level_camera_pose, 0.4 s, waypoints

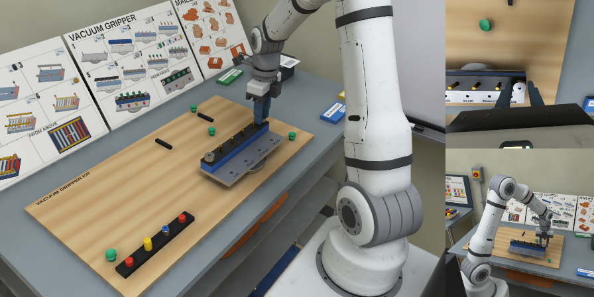R 112 592 938, 0 100 0, 55 0 84, 32. Base. Camera 680, 0 60 80, 100 -1 0
R528648485500600500555500584032 B500500500

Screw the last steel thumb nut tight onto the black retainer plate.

R528648485500600500465500594032
